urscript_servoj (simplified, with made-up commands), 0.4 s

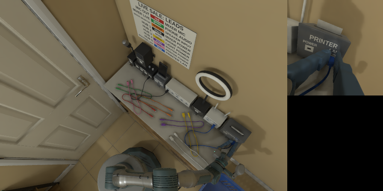R joints 61 43 99 124 57 26, 536 -570 902, 95 -29 -15, -28 -96 7, 13. Torso joints 20. Base. Camera 255 -255 2046, 27 28 -92, 45 -88 -14
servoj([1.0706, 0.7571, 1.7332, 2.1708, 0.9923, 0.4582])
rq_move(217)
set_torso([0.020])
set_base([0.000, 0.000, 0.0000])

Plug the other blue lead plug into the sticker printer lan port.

servoj([1.0472, 0.7627, 1.6892, 2.1616, 0.9287, 0.4941])
rq_move(255)
set_base([0.000, 0.000, -0.0001])
